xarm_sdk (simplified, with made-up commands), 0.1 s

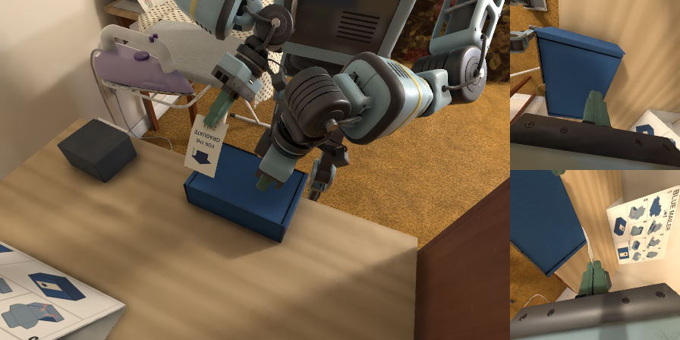R 456 -165 186, 67 -34 -65, 65 -15 75, 0. L 527 -28 131, 5 -27 -96, 99 -7 7, 0. Base. Camera 838 43 565, -60 -17 -78, -33 94 4
right.set_servo_cartesian([456.0, -165.4, 185.8, 131.1, 7.0, 69.0])
right.set_gripper_position(2)
left.set_servo_cartesian([526.8, -27.7, 130.5, 175.6, 15.5, 84.6])
left.set_gripper_position(0)
base.move(0.0, 0.0, 0.0)

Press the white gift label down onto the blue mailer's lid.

right.set_servo_cartesian([456.2, -115.8, 168.6, 124.0, 7.4, 71.1])
left.set_servo_cartesian([526.9, -27.7, 130.3, 175.6, 15.6, 84.6])
base.move(-0.2, -0.1, 0.0)
